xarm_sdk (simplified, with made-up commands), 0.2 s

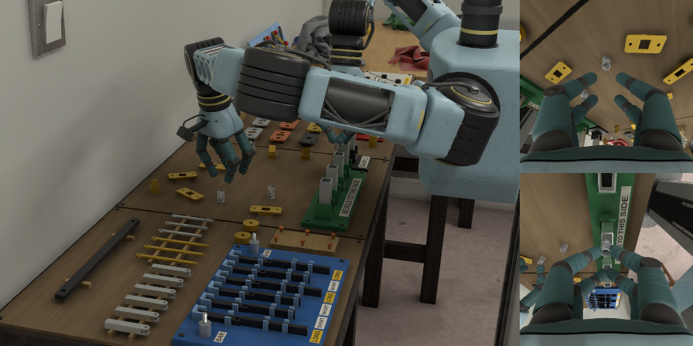R 281 -38 120, 0 22 -98, -100 0 0, 8, tips 18 -13 130, 19 11 131, -19 6 128, -19 -5 128. L 473 42 62, -11 -19 -97, 87 -50 0, 24, tips 19 21 131, 19 -20 131, -19 -20 131, -19 20 131. Base. Camera 90 1297 573, 23 -90 -37, -97 -26 2
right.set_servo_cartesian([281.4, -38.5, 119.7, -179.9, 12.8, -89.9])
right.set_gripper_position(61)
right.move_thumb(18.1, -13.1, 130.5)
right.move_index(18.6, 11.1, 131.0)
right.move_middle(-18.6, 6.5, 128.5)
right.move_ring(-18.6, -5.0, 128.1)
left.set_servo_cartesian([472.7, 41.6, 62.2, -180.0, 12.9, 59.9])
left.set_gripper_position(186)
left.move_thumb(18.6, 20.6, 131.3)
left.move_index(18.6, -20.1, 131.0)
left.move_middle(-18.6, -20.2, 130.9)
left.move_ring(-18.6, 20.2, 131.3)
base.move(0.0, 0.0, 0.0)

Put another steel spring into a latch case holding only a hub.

right.set_servo_cartesian([279.3, -37.9, 117.4, -180.2, 12.9, -89.9])
right.set_gripper_position(0)
right.move_thumb(18.1, -1.6, 126.1)
right.move_index(18.6, -7.3, 122.5)
right.move_middle(-18.6, -3.8, 123.7)
right.move_ring(-18.6, 5.0, 122.9)
left.set_servo_cartesian([472.6, 41.5, 62.4, -180.0, 12.9, 59.9])
left.set_gripper_position(187)
left.move_thumb(18.6, 21.2, 131.4)
left.move_index(18.6, -20.4, 131.0)
left.move_middle(-18.6, -20.3, 130.9)
left.move_ring(-18.6, 19.9, 131.2)
